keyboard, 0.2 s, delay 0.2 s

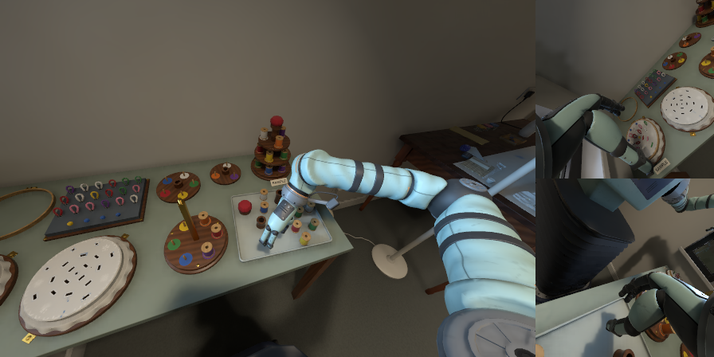R 61 434 220, 0 100 0, -72 -1 -69, 40, tips 12 13 105, 20 66 106, 6 65 105. L -488 179 -24, 0 100 0, 33 -1 -95, 81, tips 13 10 103, 18 -89 104, 3 -90 105. Base. Head -20 31. Camera 519, 6 71 70, 100 -9 0

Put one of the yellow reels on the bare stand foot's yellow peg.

R> d36 f10 w10 e1
